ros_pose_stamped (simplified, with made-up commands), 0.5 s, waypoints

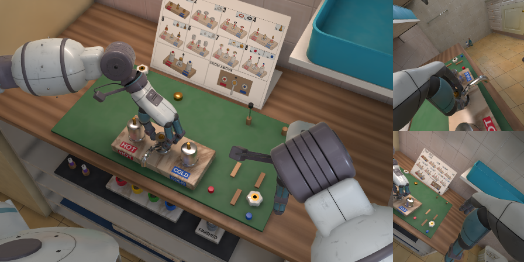R 627 -79 364, 0 0 -100, 90 44 0, 119, tips 21 -14 152, 30 130 154, 6 130 155. L 598 317 89, -4 -5 -100, -40 92 -3, 25, tips 22 -35 153, 34 -78 154, 9 -82 154. Base. Camera 237 -276 1043, 38 46 -80, 76 -65 -1
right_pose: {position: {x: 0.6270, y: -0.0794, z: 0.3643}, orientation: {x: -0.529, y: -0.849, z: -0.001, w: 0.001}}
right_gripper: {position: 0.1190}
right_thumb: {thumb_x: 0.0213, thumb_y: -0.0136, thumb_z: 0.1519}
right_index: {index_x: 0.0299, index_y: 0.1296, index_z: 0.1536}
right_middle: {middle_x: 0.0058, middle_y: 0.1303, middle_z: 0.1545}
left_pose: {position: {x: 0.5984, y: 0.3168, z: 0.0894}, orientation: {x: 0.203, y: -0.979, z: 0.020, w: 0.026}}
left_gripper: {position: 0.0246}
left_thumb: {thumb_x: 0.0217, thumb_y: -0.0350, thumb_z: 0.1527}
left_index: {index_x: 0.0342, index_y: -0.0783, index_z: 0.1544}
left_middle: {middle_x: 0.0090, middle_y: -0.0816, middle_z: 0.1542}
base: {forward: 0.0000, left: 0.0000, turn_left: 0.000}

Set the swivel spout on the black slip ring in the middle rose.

right_pose: {position: {x: 0.6272, y: -0.0794, z: 0.3641}, orientation: {x: -0.529, y: -0.849, z: -0.001, w: 0.001}}
right_thumb: {thumb_x: 0.0212, thumb_y: -0.0135, thumb_z: 0.1519}
left_pose: {position: {x: 0.5984, y: 0.3166, z: 0.0931}, orientation: {x: 0.203, y: -0.979, z: 0.020, w: 0.027}}
left_gripper: {position: 0.0270}
left_thumb: {thumb_x: 0.0217, thumb_y: -0.0339, thumb_z: 0.1527}
left_index: {index_x: 0.0342, index_y: -0.0794, index_z: 0.1544}
left_middle: {middle_x: 0.0086, middle_y: -0.0827, middle_z: 0.1543}
base: {forward: 0.0002, left: 0.0000, turn_left: 0.000}
